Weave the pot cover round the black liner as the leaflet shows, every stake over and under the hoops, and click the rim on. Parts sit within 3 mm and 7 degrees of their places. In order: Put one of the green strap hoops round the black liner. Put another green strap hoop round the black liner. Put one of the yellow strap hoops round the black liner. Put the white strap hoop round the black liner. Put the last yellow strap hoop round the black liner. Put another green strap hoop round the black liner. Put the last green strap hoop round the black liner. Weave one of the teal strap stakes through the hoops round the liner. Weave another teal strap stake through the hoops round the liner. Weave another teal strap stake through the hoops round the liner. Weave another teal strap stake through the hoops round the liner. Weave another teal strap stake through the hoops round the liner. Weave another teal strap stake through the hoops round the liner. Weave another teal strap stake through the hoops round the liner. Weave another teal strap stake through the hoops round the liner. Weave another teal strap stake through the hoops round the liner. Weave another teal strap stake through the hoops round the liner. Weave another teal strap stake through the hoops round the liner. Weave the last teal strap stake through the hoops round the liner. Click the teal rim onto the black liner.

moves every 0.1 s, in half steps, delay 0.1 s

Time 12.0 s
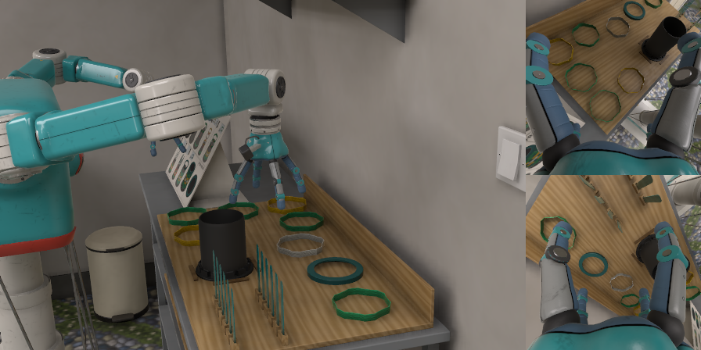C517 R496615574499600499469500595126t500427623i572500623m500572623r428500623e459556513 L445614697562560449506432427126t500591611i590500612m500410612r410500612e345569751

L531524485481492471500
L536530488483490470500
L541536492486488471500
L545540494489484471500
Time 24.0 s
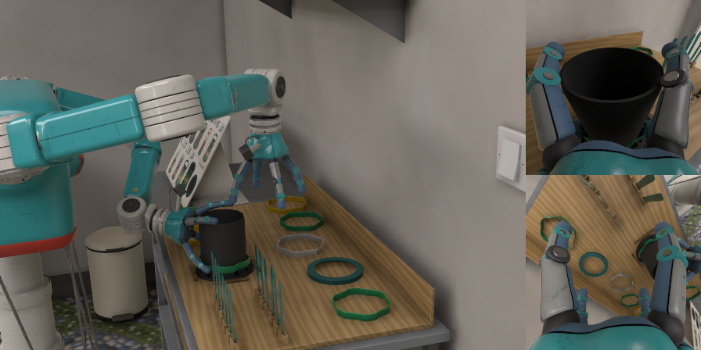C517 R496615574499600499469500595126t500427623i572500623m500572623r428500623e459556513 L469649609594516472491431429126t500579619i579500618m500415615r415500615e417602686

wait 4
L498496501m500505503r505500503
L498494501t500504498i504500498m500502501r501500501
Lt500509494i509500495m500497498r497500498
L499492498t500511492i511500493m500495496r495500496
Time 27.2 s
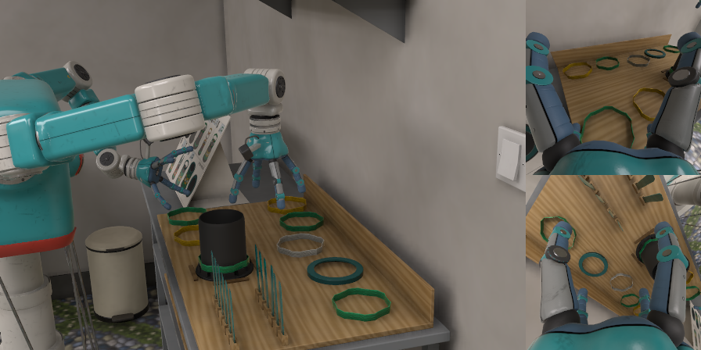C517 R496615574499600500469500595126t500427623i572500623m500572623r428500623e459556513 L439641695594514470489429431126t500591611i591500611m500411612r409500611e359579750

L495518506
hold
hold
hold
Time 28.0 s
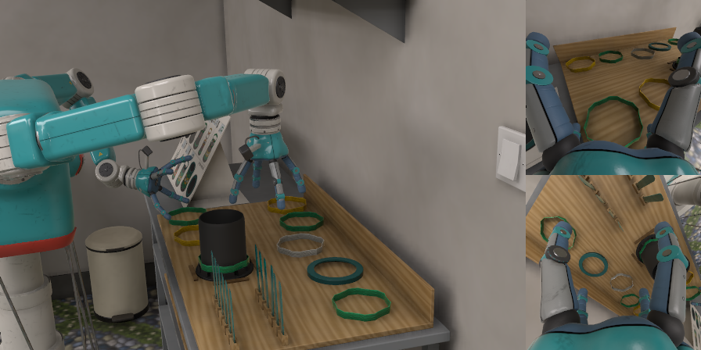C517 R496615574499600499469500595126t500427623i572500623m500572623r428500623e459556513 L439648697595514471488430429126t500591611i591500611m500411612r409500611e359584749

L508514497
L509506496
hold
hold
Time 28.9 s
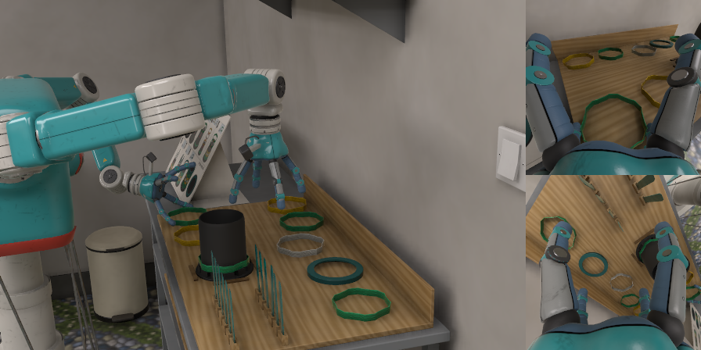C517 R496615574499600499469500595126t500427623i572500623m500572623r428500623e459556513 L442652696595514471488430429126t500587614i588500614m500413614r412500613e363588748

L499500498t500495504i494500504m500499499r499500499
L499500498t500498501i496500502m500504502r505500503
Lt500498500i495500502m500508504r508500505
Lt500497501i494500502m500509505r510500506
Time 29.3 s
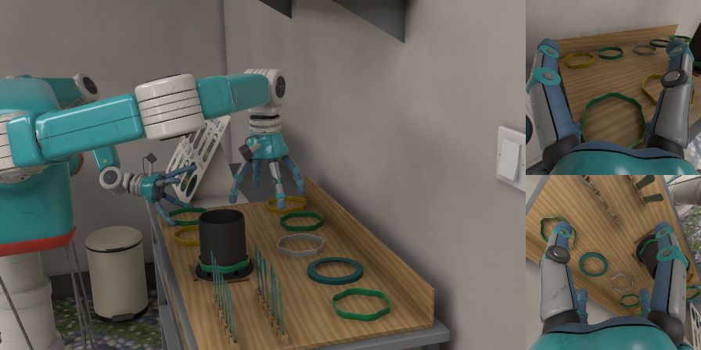C517 R496615574499600499469500595126t500427623i572500623m500572623r428500623e459556513 L442652696595514471488430429126t500583618i583500617m500413614r412500613e364588748

Lm500508505
L499494498i497500502r508500505
L499476498
L501456492500502500500t500501500i503500499m500505503r505500503
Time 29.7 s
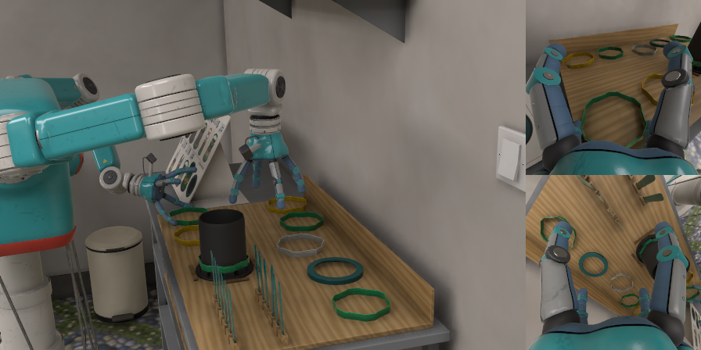C517 R496615574499600499469500595126t500427623i572500623m500572623r428500623e459556513 L441652696595514471489430429126t500580618i577500619m500415615r415500615e364588748

L511448467500506500500m500505504r506500504
L519448441500510500500i503500499m500506504r507500504
L525450427500514500500m500508505r508500505e540482490
L528450420500514500500m500509505r509500505e548484487
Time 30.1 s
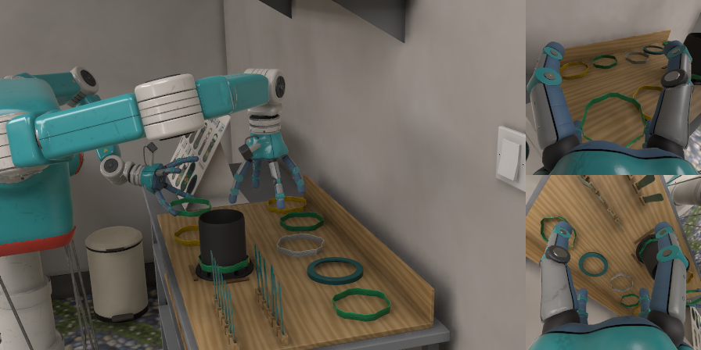C517 R496615574499600499469500595126t500427623i572500623m500572623r428500623e459556513 L444643689593514467486430430126t500581618i580500619m500414616r415500616e364583748

L527450415500514500500m500510505e554484482
L527448415499516498500m500511505r510500505
L527450415499516498500m500512506r511500506
L528450417500514500500r512500506
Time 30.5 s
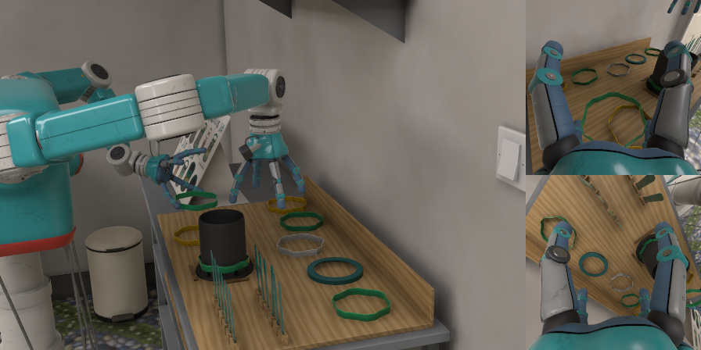C517 R496615574499600499469500595126t500427623i572500623m500572623r428500623e459556513 L450632671589514456478430432126t500581618i581500619m500415616r415500616e376579744

L528448417500514500500m500512506r513500506
L527448415500516500500m500513506r514500507e565468460
L527450415500516500500m500514507r514500507
L528452417500514500500m500515507r515500507
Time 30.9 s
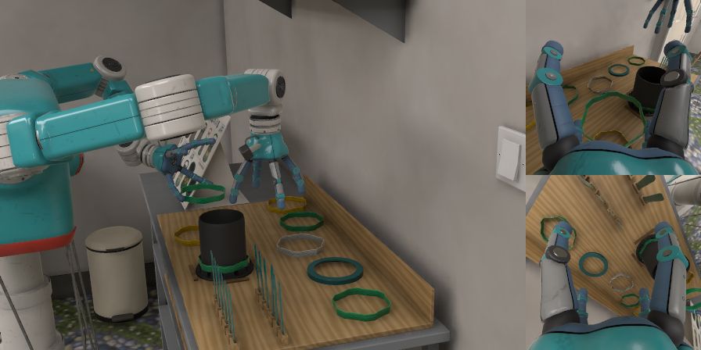C517 R496615574499600499469500595126t500427623i572500623m500572623r428500623e459556513 L456621652583514447470430435126t500581618i581500619m500415616r415500616e389574737

L528456417500514500500m500515507r516500507
L529464414500516500500m500516507
L530482413500516500500m500517507r517500507
L529496411500514500500m500518508r517500508
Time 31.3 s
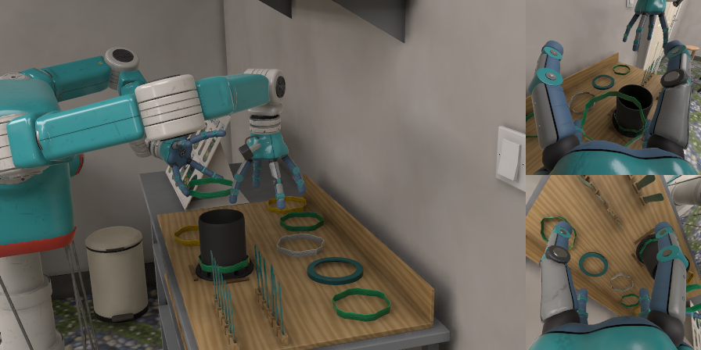C517 R496615574499600499469500595126t500427623i572500623m500572623r428500623e459556513 L462613633577514437463430439126t500581618i581500619m500416616r416500617e401568726

L527506415500514500500r518500508
L526512424500514500500m500519508r519500508
L516518448500510500500r520500508
L509518471m500520508r521500509e515516477
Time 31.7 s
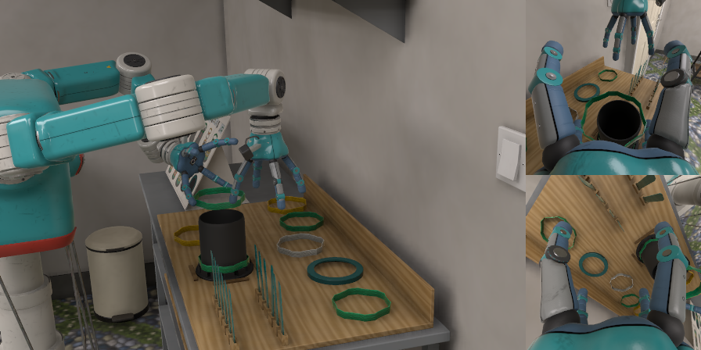C517 R496615574499600499469500595126t500427623i572500623m500572623r428500623e459556513 L468614614569514429457430444126t500581618i581500619m500416617r416500616e411572713

L502510489500502500500
L498502497m500521509r522500509
Lm500522509
Lr523500509
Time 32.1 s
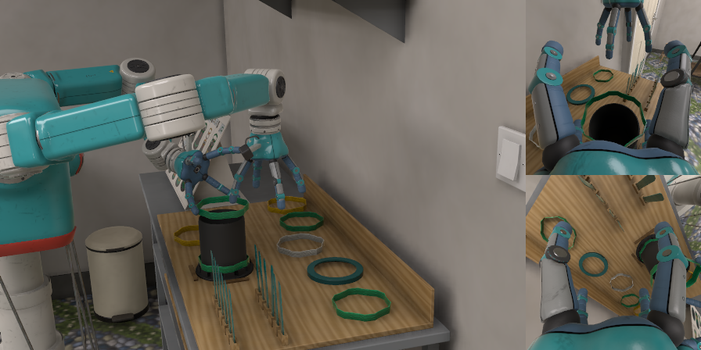C517 R496615574499600499469500595126t500427623i572500623m500572623r428500623e459556513 L469617610567514428455430445126t500581618i581500619m500416617r416500617e413574709

L497498500m500523509r524500509
L494510502500500497500
L491522504m500524510r525500510
L492526503m500525510
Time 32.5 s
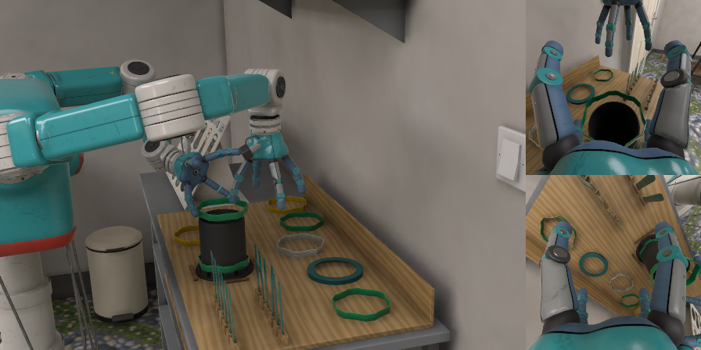C517 R496615574499600500469500595126t500427623i572500623m500572623r428500623e459556513 L469619610568514428455430445126t500581618i581500619m500416617r416500617e413576710

L497526500r526500510
L499528498m500526510
L497536500m500527510r527500510
L497550500r528500510
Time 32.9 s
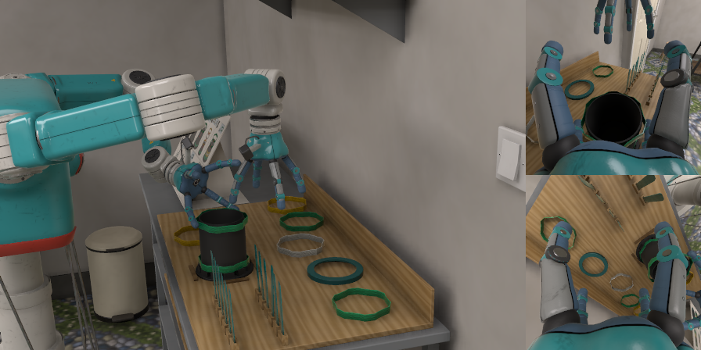C517 R496615574499600500469500595126t500427623i572500623m500572623r428500623e459556513 L468627611568514428454430445126t500581618i581500619m500416617r416500617e413584710

L499562498m500528510
L500564500r529500510
L497560500m500529510
L497546500m500530510r530500510e494536492
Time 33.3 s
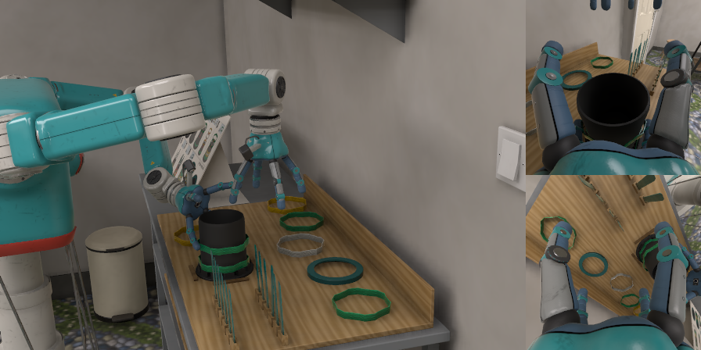C517 R496615574499600499469500595126t500427623i572500623m500572623r428500623e459556513 L468639611567514427454430445126t500581618i581500619m500416617r416500617e412594709

L497528500
L498512501m500531510r531500510
Lr532500510
Lm500531510
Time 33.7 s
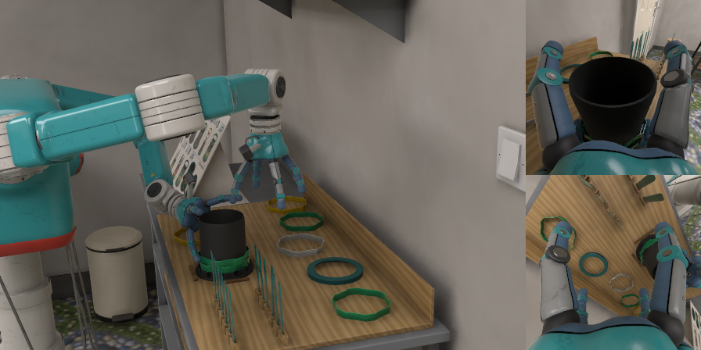C517 R496615574499600500469500595126t500427623i572500623m500572623r428500623e459556513 L468645611568513427454430445126t500581618i581500619m500417617r417500617e411599707

L499498498m500532510r533500510
Lt500504497i505500497m500527509r528500509
L499496498t500510493i510500493m500519506r520500506
L499494498m500517506r518500505
Lm500516505r517500505
L498492501m500515505r515500505
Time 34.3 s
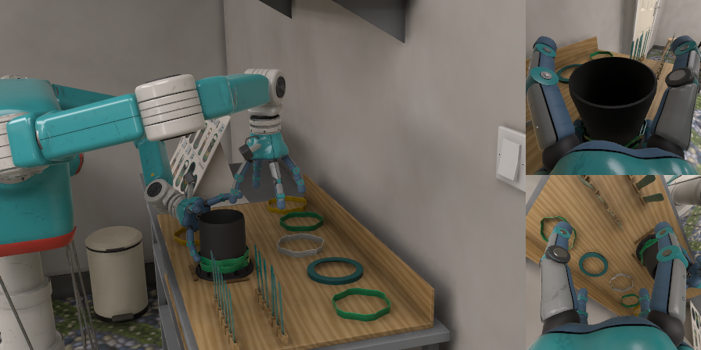C517 R496615574499600499469500595126t500427623i572500623m500572623r428500623e459556513 L468645610567514427455430445126t500589613i588500614m500416616r416500616e411599707

Lm500513505r514500505
L497494502m500512505r512500505
L487494512m500510505r511500506
L478484524m500508505r510500506
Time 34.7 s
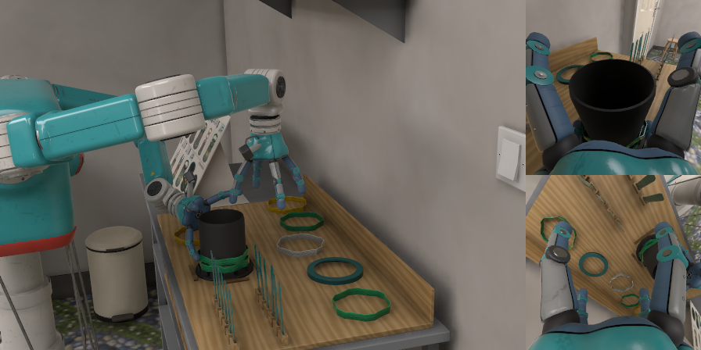C517 R496615574499600500469500595126t500427623i572500623m500572623r428500623e459556513 L468644610567513427454430445126t500591611i591500612m500416615r416500614e411599707

L471462529m500507504r508500505
L473438527503500500500m500505503r507500504
L485410513m500499500r501500501
L497398502m500490495r490500495
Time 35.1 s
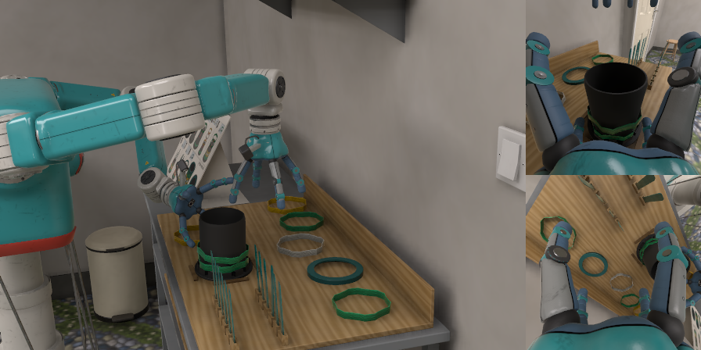C517 R496615574499600499469500595126t500427623i572500623m500572623r428500623e459556513 L463634616568514428454431444126t500591611i591500612m500422619r422500619e409587715

L503404508500496500500m500489493r488500493
L508418521500490500500m500491494e496422511
L517438540500484500500r494500496e488438514
L526460555500478500500m500497498e485456516
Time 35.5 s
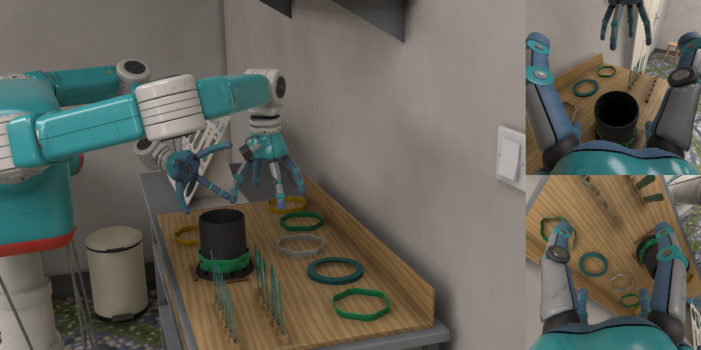C517 R496615574499600499469500595126t500427623i572500623m500572623r428500623e459556513 L464617619570514430456431443126t500591611i591500612m500412613r412500613e409573717

L532478571499470498500
L538492582499466498500
L540498585500464500500
L541498586500462500500
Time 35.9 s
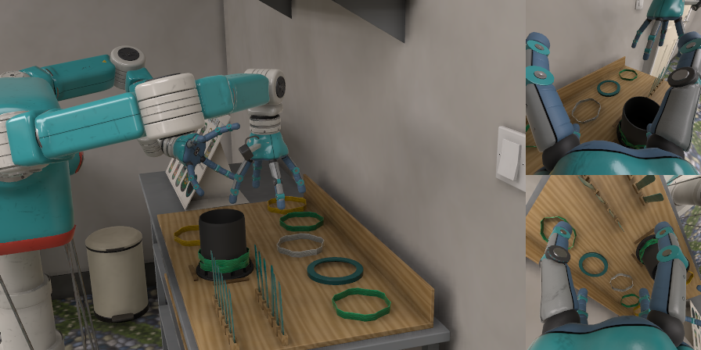C517 R496615574499600499469500595126t500427623i572500623m500572623r428500623e459556513 L472611634583513446469430435126t500591611i591500612m500409611r409500612e405567721

L540498585500462500500
L540498585500464500500
L541496586500464500500
L541498586500464500500
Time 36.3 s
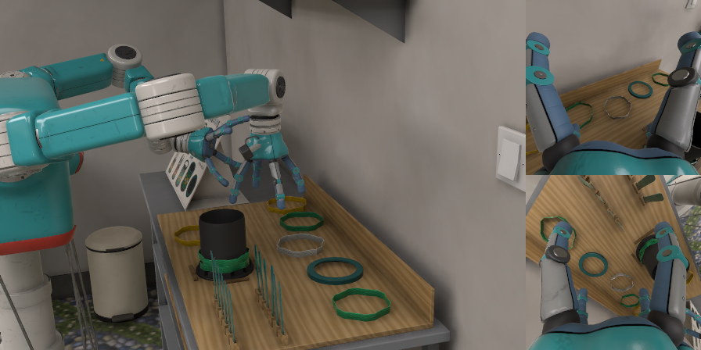C517 R496615574499600499469500595126t500427623i572500623m500572623r428500623e459556513 L482612654595514471489430429126t500591611i591500612m500409611r409500612e403566724

L539502583500464500500
L539508580500464500500
L540520578500466500500
L537532577500466500500
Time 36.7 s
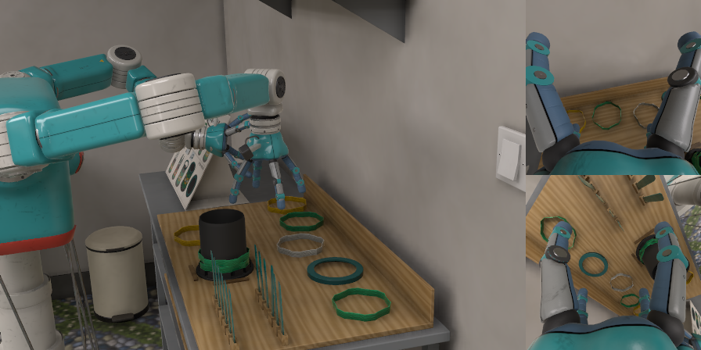C517 R496615574499600499469500595126t500427623i572500623m500572623r428500623e459556513 L494613675599514501511430429126t500591611i591500612m500409611r409500612e403569724

L533546572500468500500e519536481
L533556568500470500500e521544477
L533566565500472500500e518552477
L531568566500472500500
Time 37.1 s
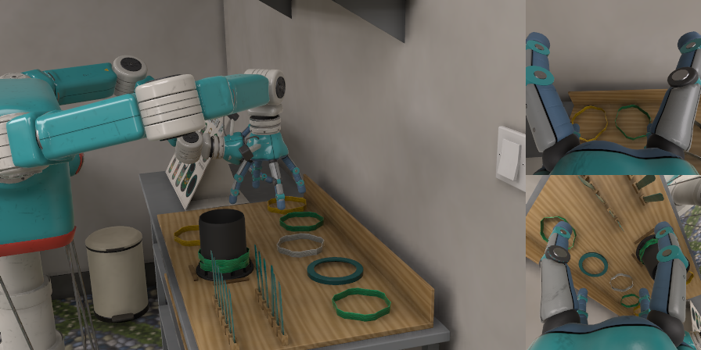C517 R496615574499600500469500595126t500427623i572500623m500572623r428500623e459556513 L502625692596514525527430434126t500591611i591500612m500409611r409500612e407578719

L529568563500472500500
L527562557500476500500
L517552537500484500500
L507536517500492500500
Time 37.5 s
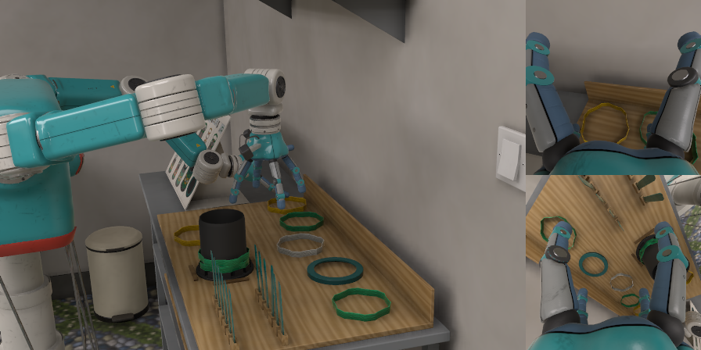C517 R496615574499600500469500595126t500427623i572500623m500572623r428500623e459556513 L508639704590514541538430439126t500591611i591500612m500409611r409500612e410589714

L501518504
hold
hold
hold
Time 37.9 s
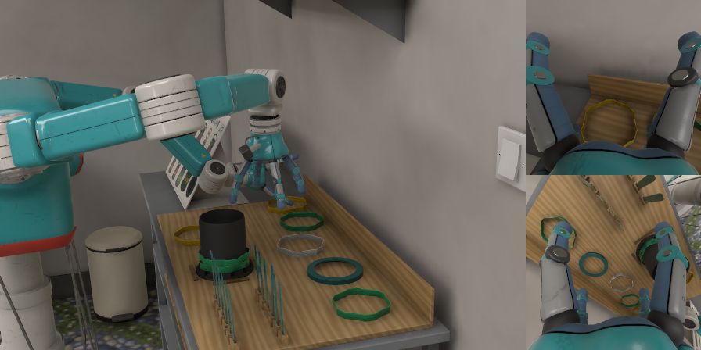C517 R496615574499600499469500595126t500427623i572500623m500572623r428500623e459556513 L509644707589514544540430441126t500591611i591500612m500409611r409500612e410593711

L497474500
L496456495500502500500
L488460484499514498500
L479472471499526496500
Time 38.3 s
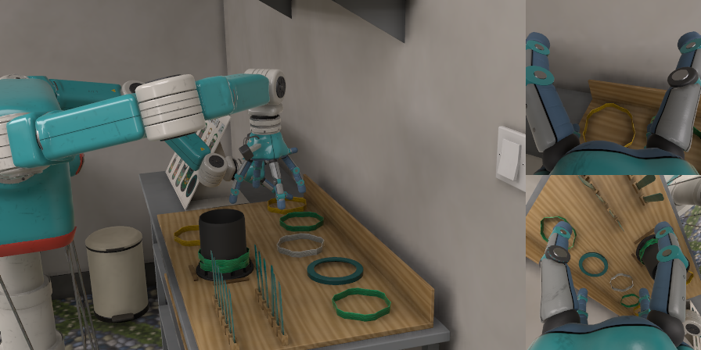C517 R496615574499600499469500595126t500427623i572500623m500572623r428500623e459556513 L509639706590514542539430440126t500591611i591500612m500409611r409500612e410590713

L473482460501532494500
L474488452501536494500
L475488446501536494500
L473488443501536494500
